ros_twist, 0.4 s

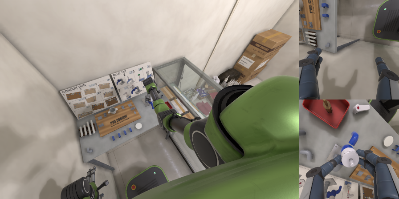R 650 -350 141, -11 13 -99, -61 78 17, 32, tips 0 -25 144, 12 25 146, -12 24 146. L 243 220 194, 43 0 -90, -90 0 -43, 126, tips 0 75 145, 12 -74 147, -12 -74 147. Camera 98 -37 983, 52 -29 -80, -48 -88 0

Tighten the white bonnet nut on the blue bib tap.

right_twist: {linear: {x: -0.004, y: -0.001, z: -0.002}, angular: {x: 0.01, y: 0.00, z: -1.69}}
right_gripper: {position: 0.017}
right_thumb: {thumb_x: 0.000, thumb_y: 0.000, thumb_z: 0.000}
right_index: {index_x: 0.000, index_y: 0.000, index_z: 0.000}
right_middle: {middle_x: 0.000, middle_y: 0.000, middle_z: 0.000}
left_twist: {linear: {x: 0.000, y: -0.001, z: 0.000}, angular: {x: 0.00, y: 0.00, z: 0.00}}
left_gripper: {position: 0.126}
left_thumb: {thumb_x: 0.000, thumb_y: 0.000, thumb_z: 0.000}
left_index: {index_x: 0.000, index_y: 0.000, index_z: 0.000}
left_middle: {middle_x: 0.000, middle_y: 0.000, middle_z: 0.000}
